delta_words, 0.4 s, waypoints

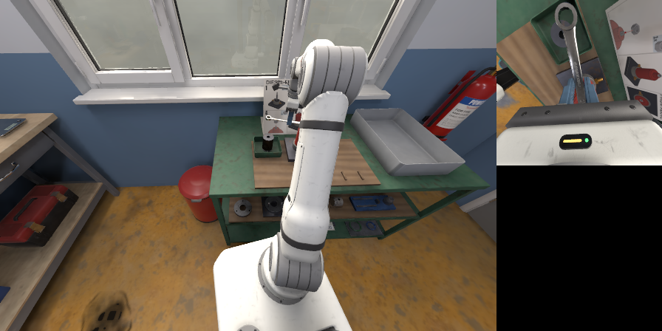R 195 450 667, 0 100 0, 32 0 95, 18. Camera 640, 0 76 65, 100 0 0

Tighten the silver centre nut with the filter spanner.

R left 1 down 1 near 2 ccw 5 close 18
